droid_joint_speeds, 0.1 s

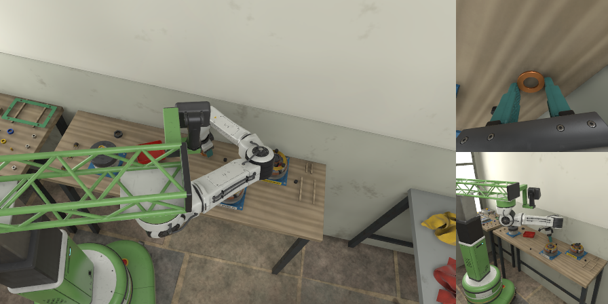R joints -21 84 -108 98 -113 75 -80, 532 439 15, 22 10 -97, -42 91 0, 43. Torso joints 418. Base. Camera 374 -378 1313, 16 52 -84, 98 -15 10

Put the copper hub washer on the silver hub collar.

[0.06, 0.10, 0.09, 0.12, 0.10, 0.10, 0.04, 0.61, -0.012, 0.000, 0.000, 0.00]
